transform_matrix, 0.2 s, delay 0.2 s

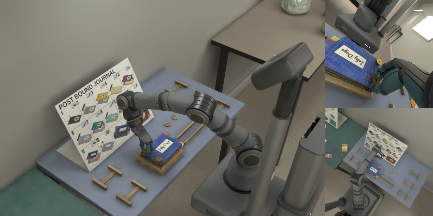R 413 164 62, 0 0 -100, -96 29 0, 19, tips 12 23 104, 18 56 105, 3 54 106. Base. Camera -306 1083 1264, 44 -63 -64, -80 -60 4
matrix: -0.292 -0.956 -0.004 0.413 -0.956 0.292 -0.003 0.164 0.004 0.003 -1.000 0.062; gripper: 0.019; thumb: 0.012 0.023 0.104; index: 0.018 0.056 0.105; middle: 0.003 0.054 0.106
base: 0.000 0.000 0.000

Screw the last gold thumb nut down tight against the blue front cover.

matrix: -0.286 -0.958 -0.004 0.412 -0.958 0.286 -0.004 0.163 0.005 0.002 -1.000 0.062; gripper: 0.002; thumb: 0.014 0.034 0.102; index: 0.017 0.049 0.103; middle: 0.004 0.049 0.104
